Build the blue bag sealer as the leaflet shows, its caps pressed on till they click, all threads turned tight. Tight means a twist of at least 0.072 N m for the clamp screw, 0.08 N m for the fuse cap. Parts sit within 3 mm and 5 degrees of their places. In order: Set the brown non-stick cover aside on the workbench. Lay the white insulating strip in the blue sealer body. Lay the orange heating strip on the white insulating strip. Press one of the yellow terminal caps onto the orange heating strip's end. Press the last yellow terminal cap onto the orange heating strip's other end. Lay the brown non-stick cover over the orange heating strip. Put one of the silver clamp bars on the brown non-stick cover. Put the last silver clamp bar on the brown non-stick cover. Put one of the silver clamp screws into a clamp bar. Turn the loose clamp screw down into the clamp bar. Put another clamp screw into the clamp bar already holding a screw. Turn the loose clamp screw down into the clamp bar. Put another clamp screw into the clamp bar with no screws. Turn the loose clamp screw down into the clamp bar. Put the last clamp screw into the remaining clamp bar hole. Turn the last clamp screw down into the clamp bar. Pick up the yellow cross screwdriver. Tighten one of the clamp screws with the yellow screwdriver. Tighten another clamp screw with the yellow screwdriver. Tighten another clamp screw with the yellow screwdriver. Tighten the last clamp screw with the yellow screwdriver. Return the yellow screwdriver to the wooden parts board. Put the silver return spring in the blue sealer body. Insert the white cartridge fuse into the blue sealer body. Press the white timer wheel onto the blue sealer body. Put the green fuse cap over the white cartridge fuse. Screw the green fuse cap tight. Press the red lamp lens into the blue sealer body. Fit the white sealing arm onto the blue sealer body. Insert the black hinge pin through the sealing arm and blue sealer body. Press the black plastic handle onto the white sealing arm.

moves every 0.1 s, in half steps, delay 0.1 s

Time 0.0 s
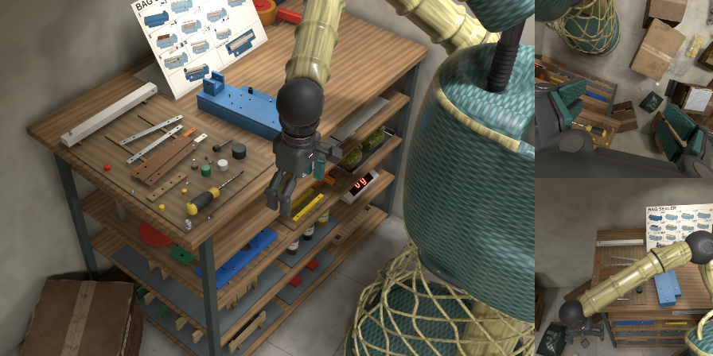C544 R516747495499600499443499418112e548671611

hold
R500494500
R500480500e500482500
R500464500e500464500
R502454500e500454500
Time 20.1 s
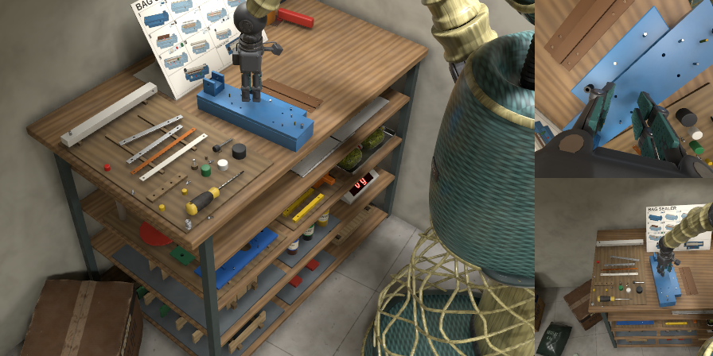C544 R488791636501600501501501400039e557635621

R414500424498452501500
R414500424500454502500
R414500424500454502500
R414500423500452502500
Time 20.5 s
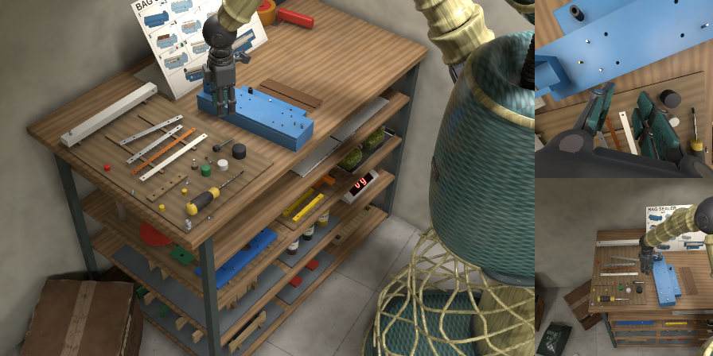C544 R467791617501600501539500408039e546642617

R414500424498452501500
R417500427498454501500
R424500435500460502500
R441506448500468502500
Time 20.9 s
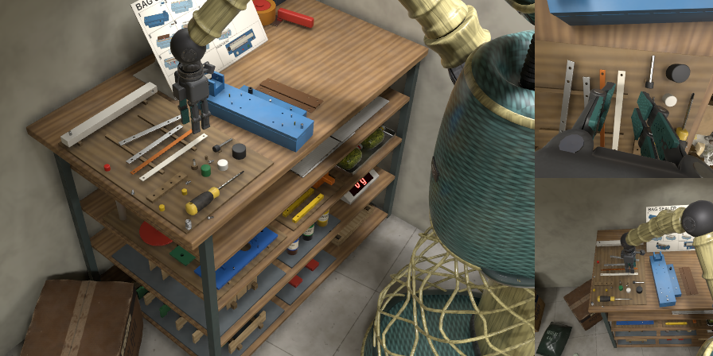C544 R449791602500600500568500426039e536650615

R458514462500476500500
R478530480500488500500
R492540492500496502500
R498528500
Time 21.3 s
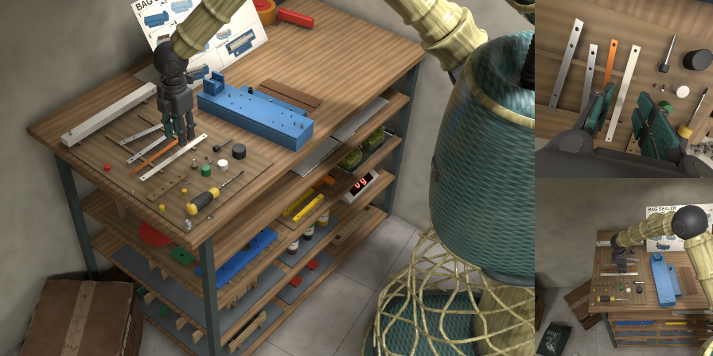C544 R444796596501600501575500434039e531655613

hold
R502498500
hold
R500502500500500500488
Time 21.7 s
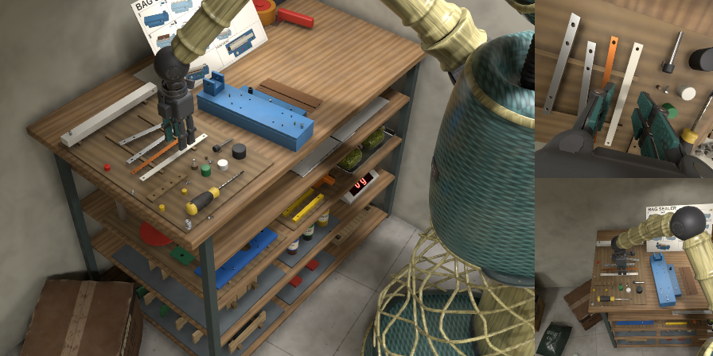C544 R444798596500600500576500434039e530657613

R500508500
R500516500
R500530500
R500542500502498500500
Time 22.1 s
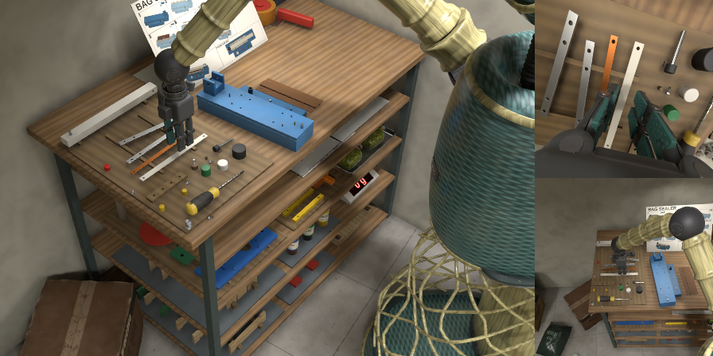C544 R443801596500600500576500434027e529658613

R500540500
R500528498
R500512498
hold
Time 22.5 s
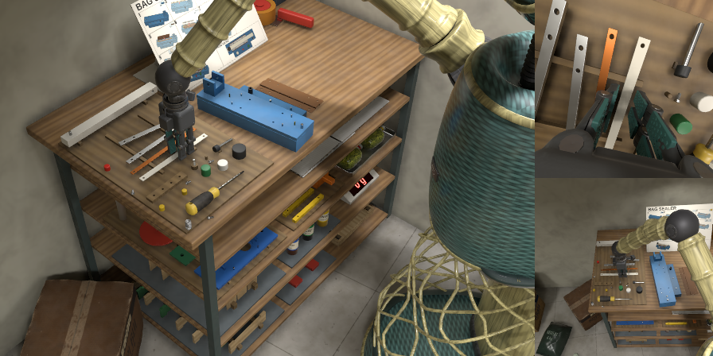C544 R443809596500600501576501435027e525663612

hold
R500500500500500500482
R500500500
hold
hold
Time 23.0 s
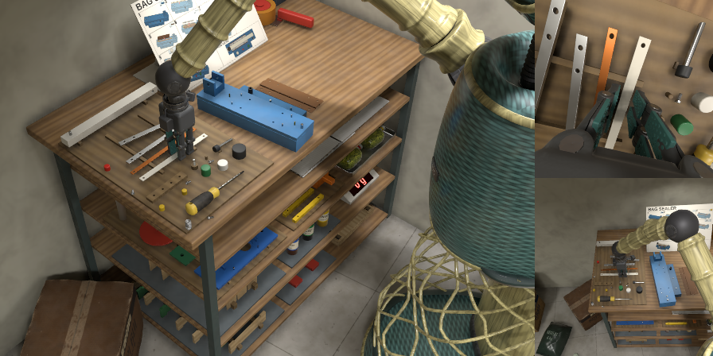C544 R443809596500600501576501435016e525663612

hold
R500498498500500500494
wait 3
R500490500
R502478500500502500500
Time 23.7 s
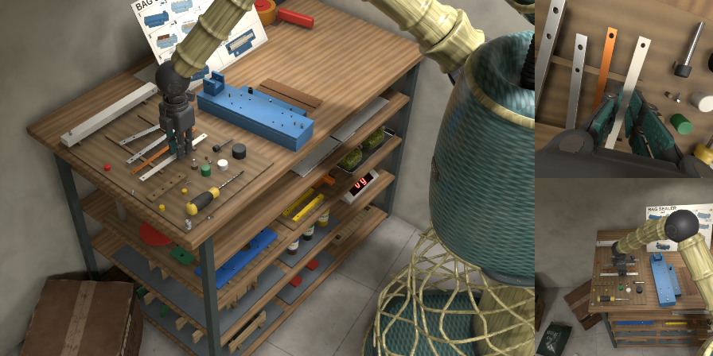C544 R443808596500600501576500435015e525663612

R510456502500506500500
R521438507500514500500
R543422519500530500500
R566416531500544500500
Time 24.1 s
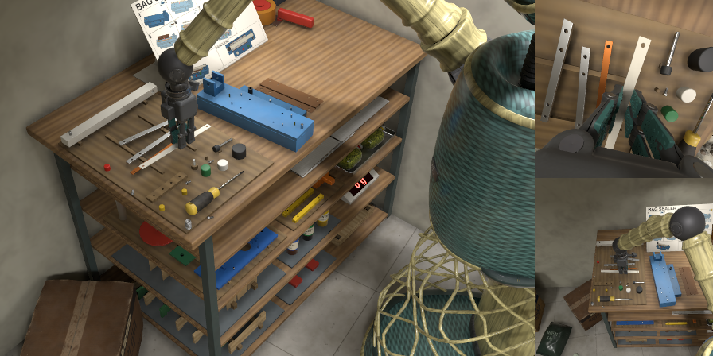C544 R446798598500600501571501429015e530657612

R589424541500560500500
R601442548500570498500
R607464552499574498500
R608482552499576498500
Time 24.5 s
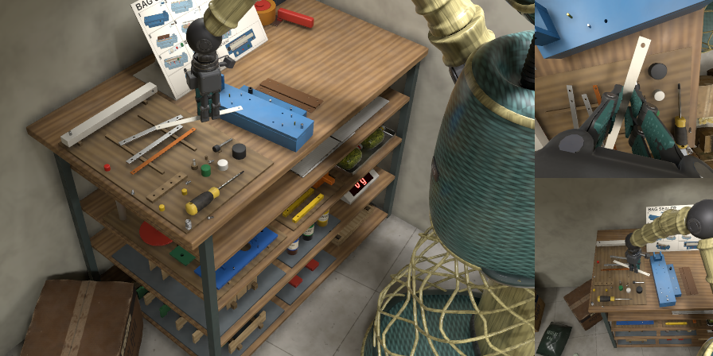C544 R465783607499600501532501405015e547640609

R608494552500578498500
R607498552500576498500
R601502548500572498500
R593506546500566498500
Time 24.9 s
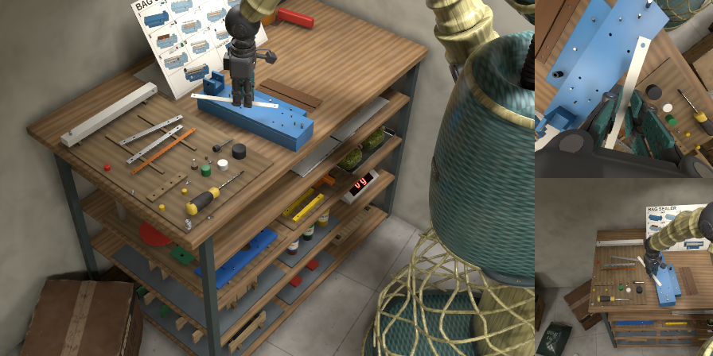C544 R488782619499600500477500403015e560630605

R571526537500550498500
R547546524500534498500
R524554512500518498500
R509546504
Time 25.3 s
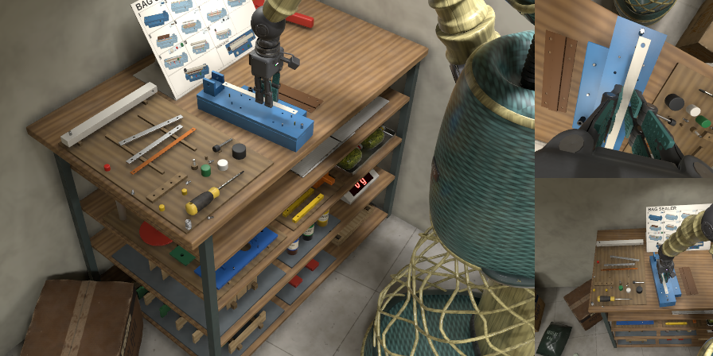C544 R501788626500600500446500416015e563628603

R502526500502502500500
R502512500
R500504498
R500502500
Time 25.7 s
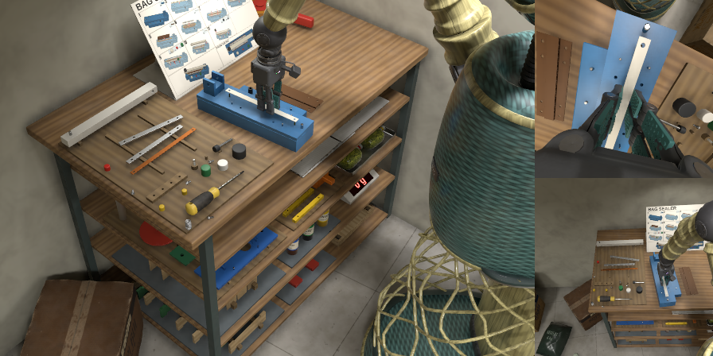C544 R502794626500600501445501417015e558631604

hold
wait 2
R500502498
R500504498498498500500
R500506498
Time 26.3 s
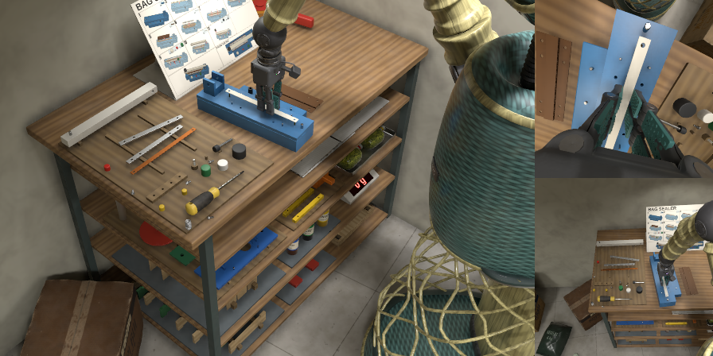C544 R502794626500600501445501417015e557632605

R500506500
R500506498
R500504498
R502506500
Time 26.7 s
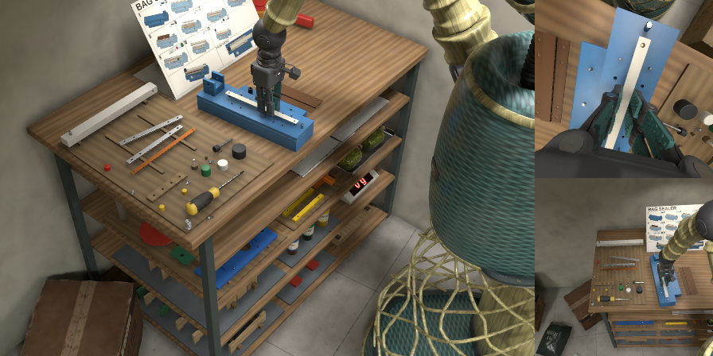C544 R502796626500600500446500416015e556632606

R502510500
R500510500
R499506498
R500502498
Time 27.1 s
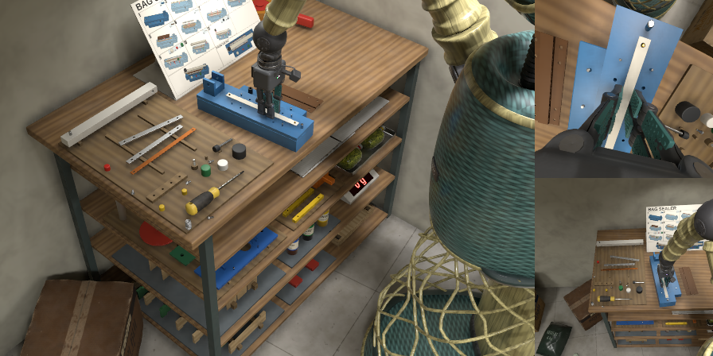C544 R502798626500600500446500416015e555633606

hold
hold
hold
R500498500500500498513
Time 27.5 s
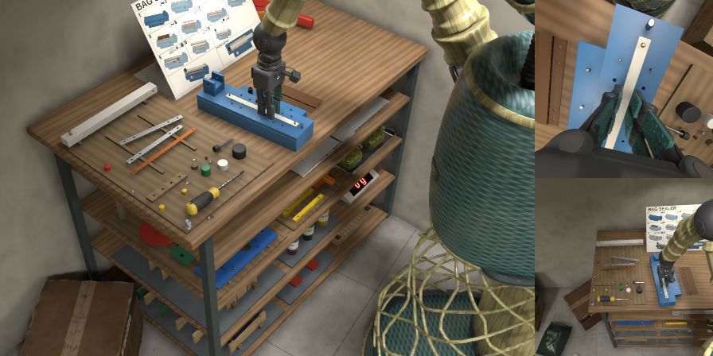C544 R502798626500600500446500416015e555633606

hold
hold
hold
hold
hold
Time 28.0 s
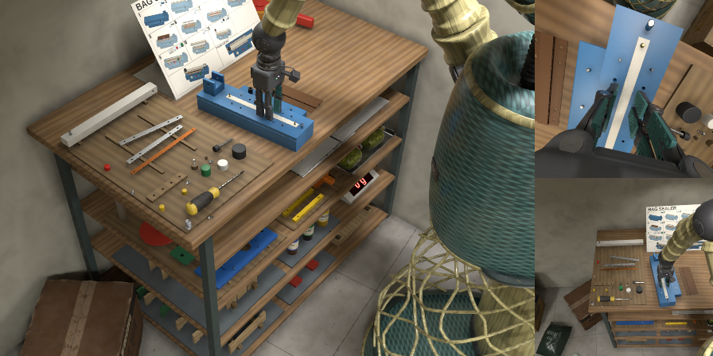C544 R502798626501600500446501416028e555633606

R499482498500500500504
R495464497500496500500
R484466492500488500500
R464484487500478500500
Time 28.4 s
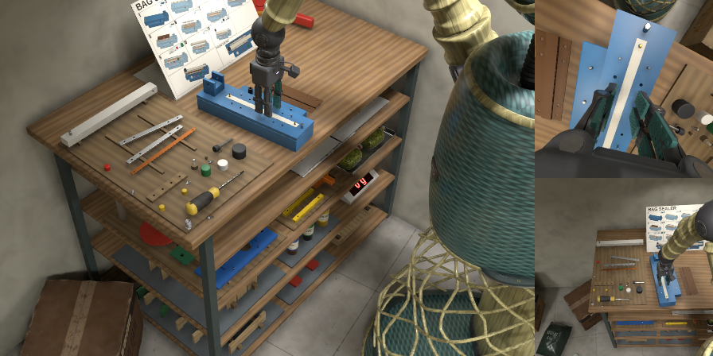C544 R501793626501600500447501415032e557631605

R435498479500462500500
R414500472500446500500
R402500465500436500500
R394500463500434502500
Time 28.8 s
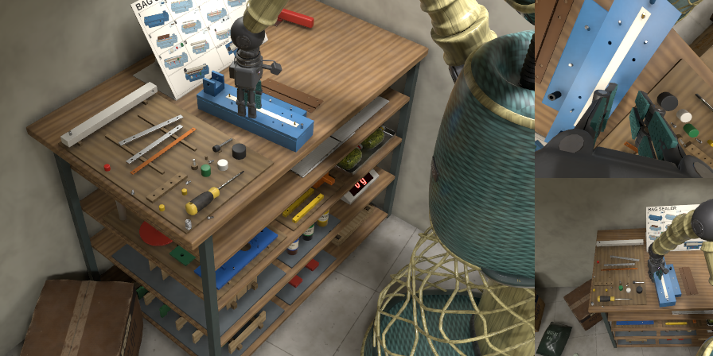C544 R484792619501600501483501401032e552636607

R390500464500432502500
R390500464500432502500
R390500462500430502500
R392500462500430502500
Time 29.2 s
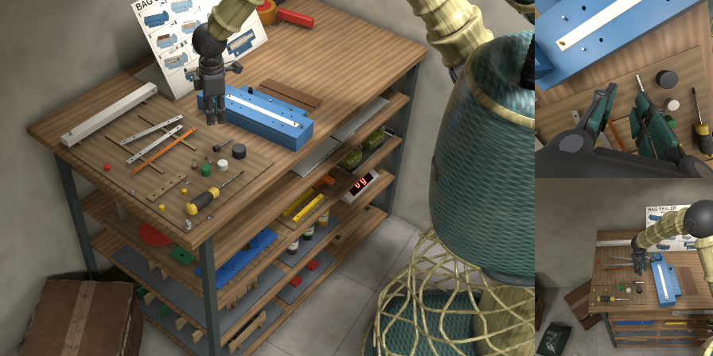C544 R463792612501600501527501404032e544642611

R396500463500434502500
R403502467498440501500
R422506472498452501500
R445512482500466502500
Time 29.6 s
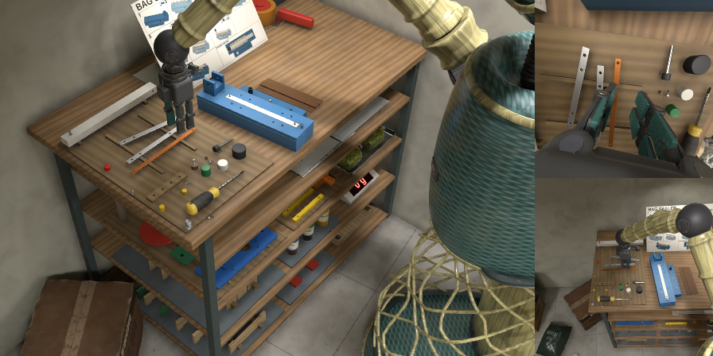C544 R441792604501600500568500427032e533654616

R470526488500480502500
R489536495500492502500
R498528500
hold
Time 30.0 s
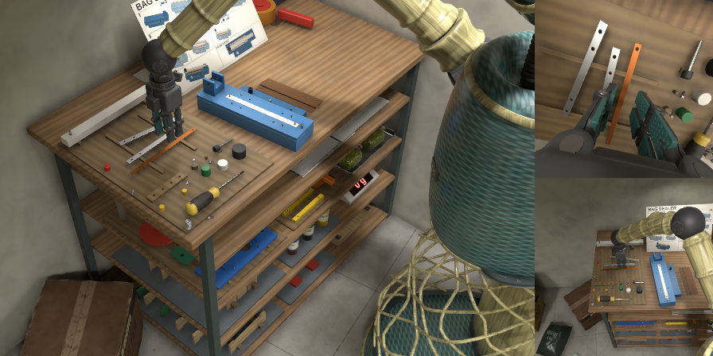C544 R436798602501600500577500436032e527662618

R500498498500500500500
hold
hold
R500510500500500500488
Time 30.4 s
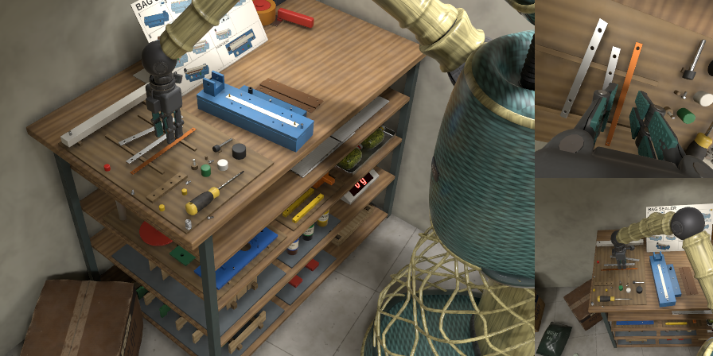C544 R435799602501600500577500436032e526663618

R502522500
R500536500502500500500
R500544500
R500538500
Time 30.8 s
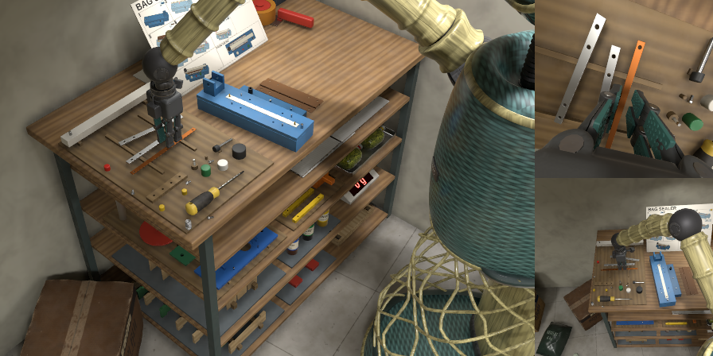C544 R435804602500600501577500436020e525665617

R500522500
R500508500
hold
hold
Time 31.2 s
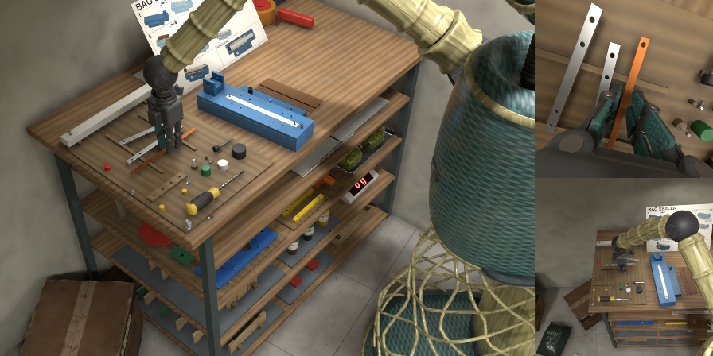C544 R435809602500600501577500436020e522668616

R500500500500500500488
hold
hold
hold
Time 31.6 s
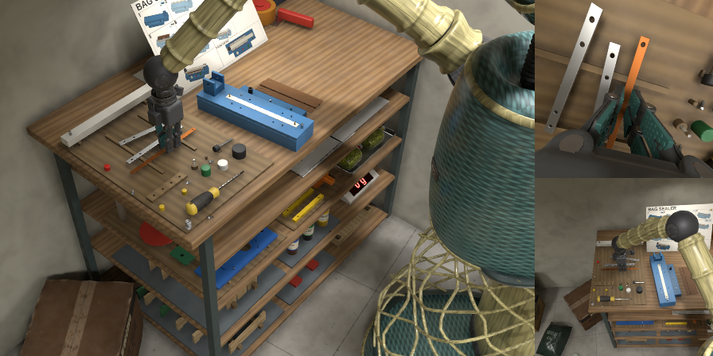C544 R435809602500600501577500436011e522668616

R502498499
R502498499500500500496
R500498500
hold
hold
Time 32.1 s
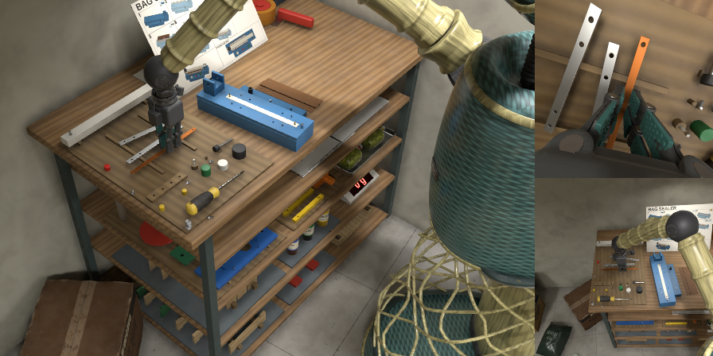C544 R436809602500600501577500436011e522668616

R500490498
R502480499
R508460500500504500500
R517442504500510500500
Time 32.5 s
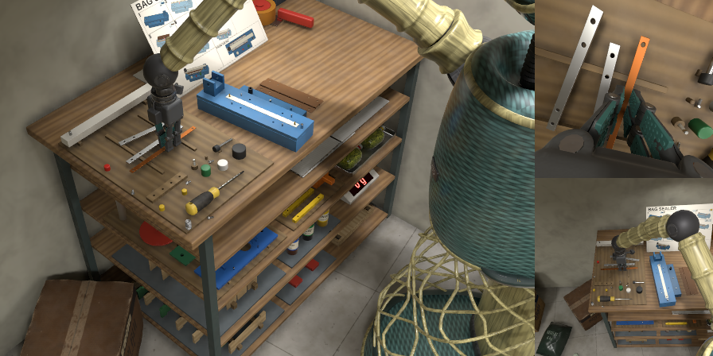C544 R436807602500600501577500436011e523667616

R536426511500524500500
R559420519500538500500
R582424525500550500500
R599436531500560500500
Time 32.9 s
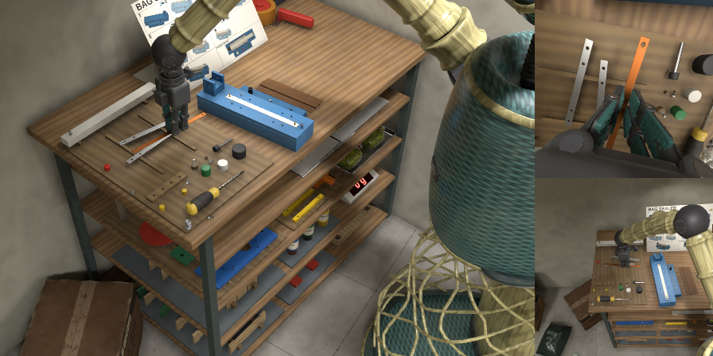C544 R443793605500600501565501424011e533654616

R607456535500566498500
R609474536500568498500
R609490536500568498500
R609496536500570498500
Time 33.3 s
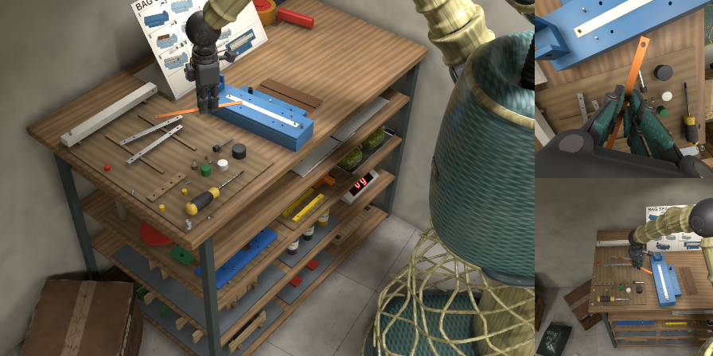C544 R467782614499600501518501402011e552635610

R609500536499570498500
R607500535499566498500
R597504533500560498500
R584510527500552498500
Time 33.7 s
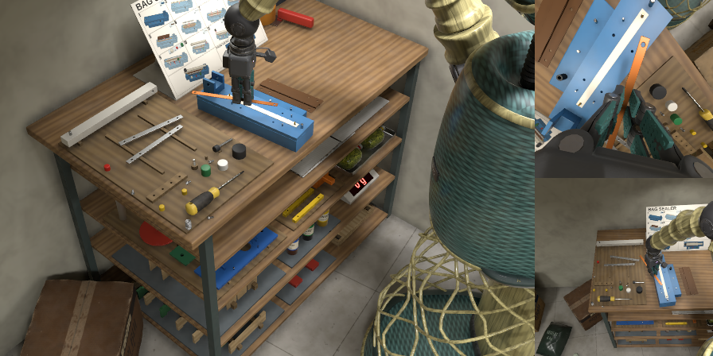C544 R488782621500600500474500403011e561629606

R561532520500540498500
R538552514500526498500
R517552506
R506538501
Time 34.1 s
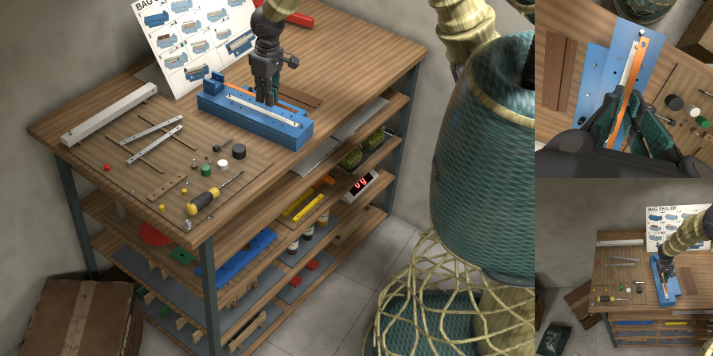C544 R501788626500600500446500416011e562629604

R502518499502500500500
R502508499
R500504500
hold
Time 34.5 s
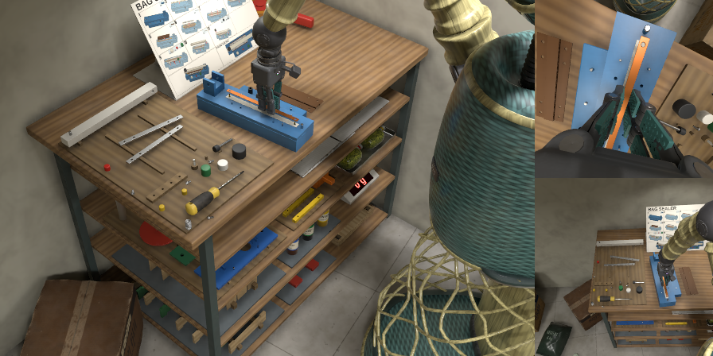C544 R502794626501600501445501416011e557631605

hold
hold
R499500498
R498504500
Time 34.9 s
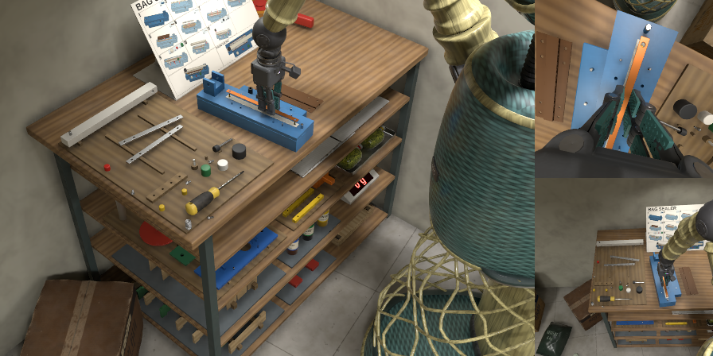C544 R502794626501600501445501416011e557631605

R500504500
R500504500
R500506498
R500508498
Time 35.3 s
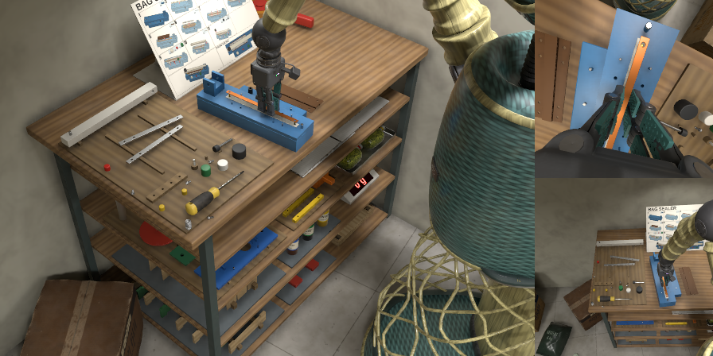C544 R502795626501600501445501416011e556632605

R500508500
R500506500
R500504500
hold
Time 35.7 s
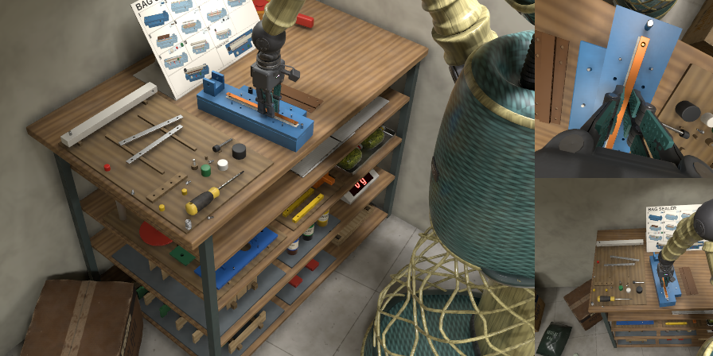C544 R502797626501600501445501416011e555633606

hold
R500500500498500500513
hold
hold
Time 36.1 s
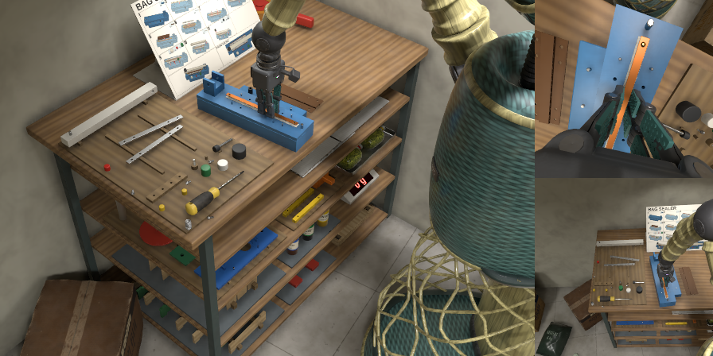C544 R502797626501600500445501416016e555633607

hold
hold
hold
R500480498500500500510
R497464495
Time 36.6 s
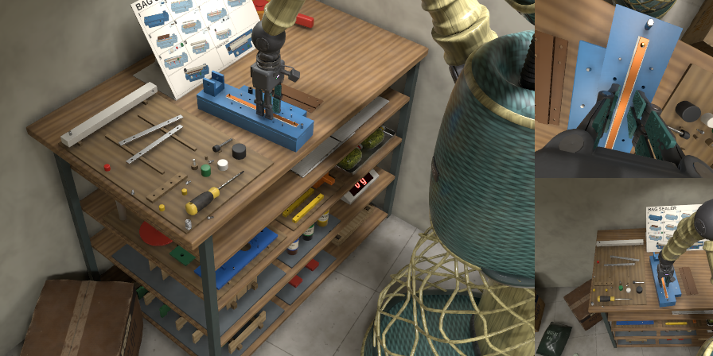C544 R502797626501600500445500416024e555633607

R488468482501496502500
R473486466502490500500
R454498447500482500500
R437500430500476500500
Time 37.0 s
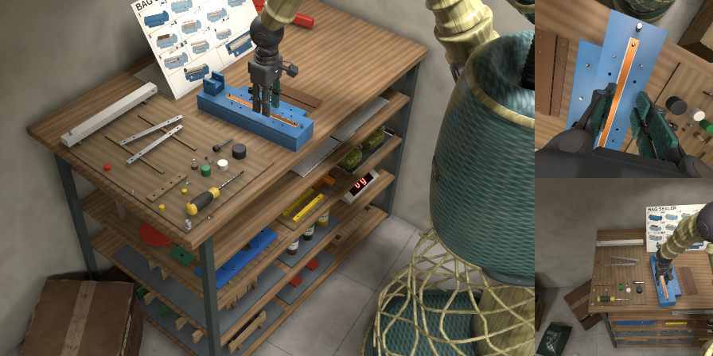C544 R499792623500600501448501414034e558631603

R428498420500474500500
R423500412500472500500
R419500411498470500500
R421500412498470500500
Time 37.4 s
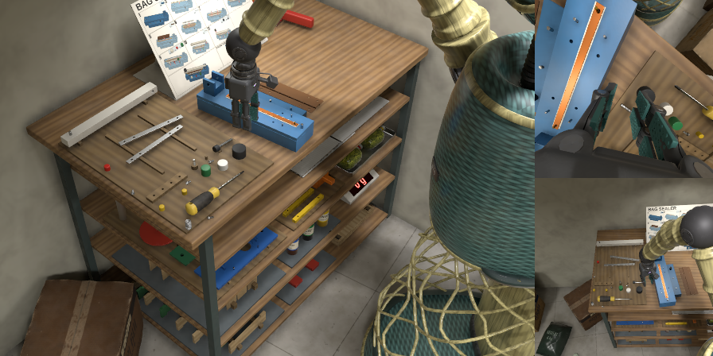C544 R482792603501600501468501405034e550636592

R421500412500472502500
R422500410500472502500
R422500410500470502500
R421500412498470501500
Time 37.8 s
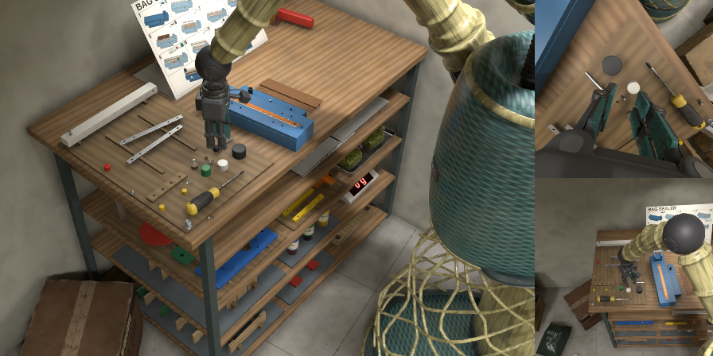C544 R468792586501600501486501401034e544641585

R421500412498472501500
R421500412500472502500
R421500412500470500500
R421500412500470500500
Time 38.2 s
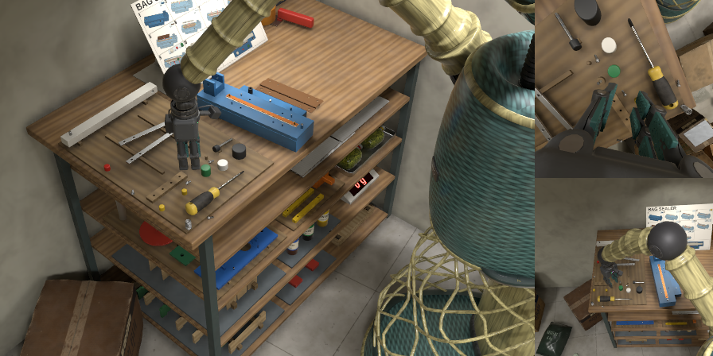C544 R451792567501600501508501400034e536649578

R426500419500474502500
R432502425498476501500
R449514442498480501500
R466532463500488502500
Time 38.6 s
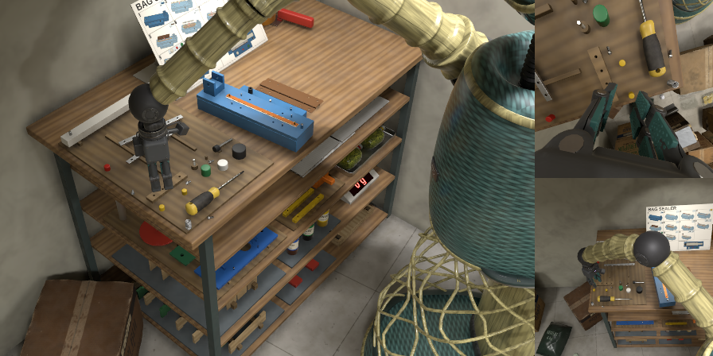C544 R434793547501600501530500405034e526663571

R482544481500494502500
R494542492
R500526500
hold
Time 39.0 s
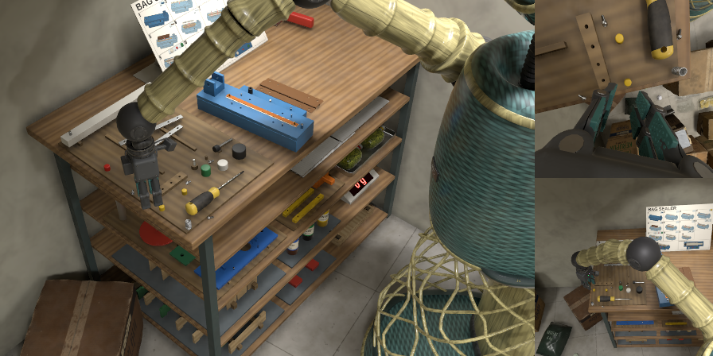C544 R431801543501600501534500406034e522669569

hold
hold
R510506502500500500488
R519514505
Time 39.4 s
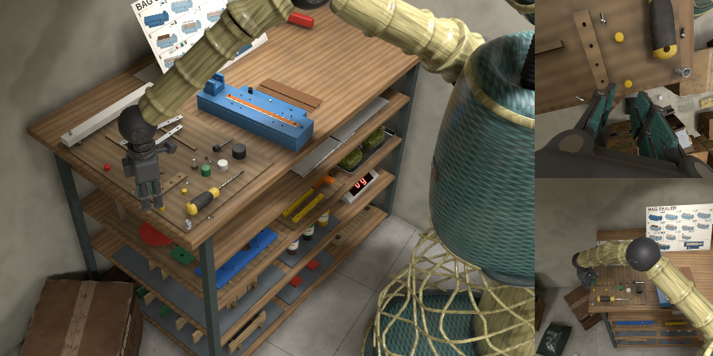C544 R431802543501600500534500406034e522669569

R527522507
R527528507
R519530505
R508526502
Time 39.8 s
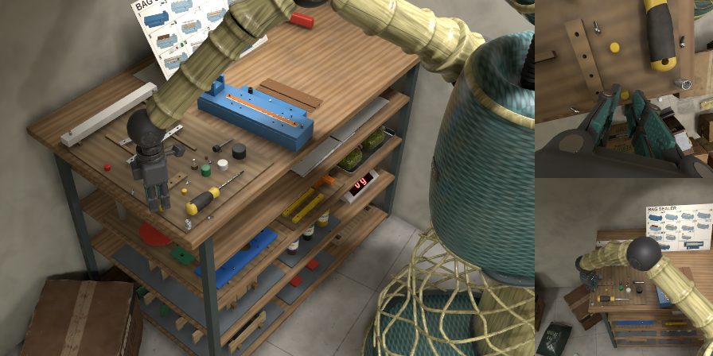C544 R436807545500600500534500406022e522668570

R502514500
hold
hold
R500498500500500500478
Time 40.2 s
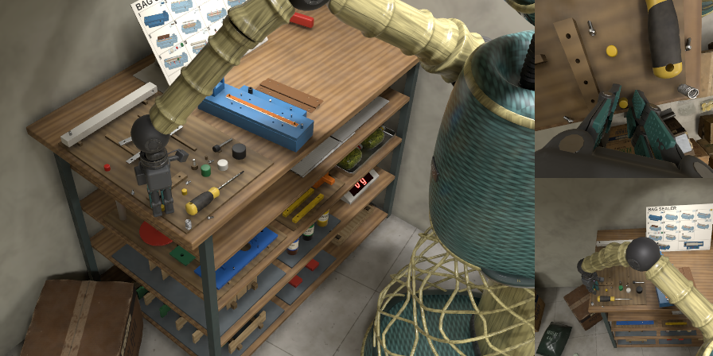C544 R437810545501600500534500406022e522669570

hold
hold
hold
hold
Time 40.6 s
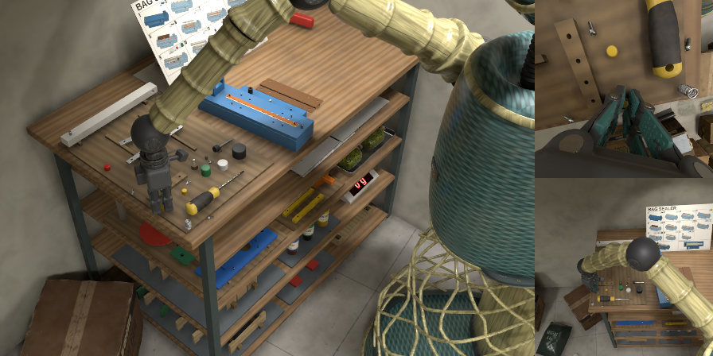C544 R437810545501600500534500406008e522669570

R500500500
hold
hold
R500490500
R502478500
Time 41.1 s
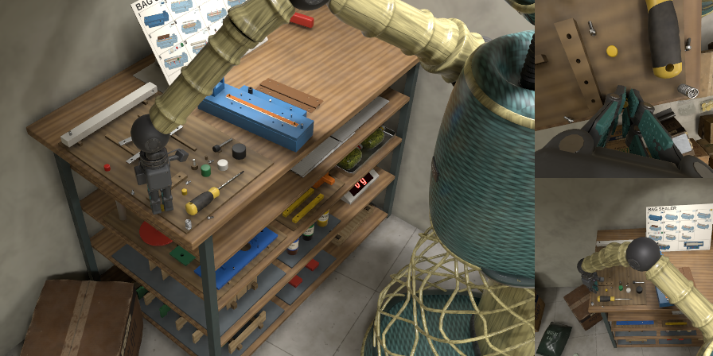C544 R437809545501600500534500406007e522669570

R509456504500498500500
R517440513500496500500
R536430528500492500500
R557434543500488500500
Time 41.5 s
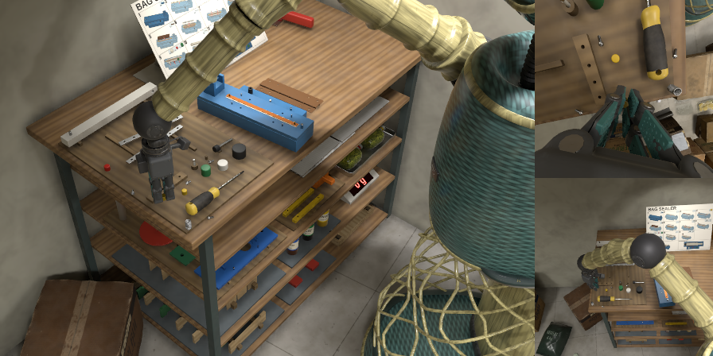C544 R441797548500600500537500407007e528660573

R578450559500484500500
R588470570500482498500
R592486575500480498500
R592496575500480498500
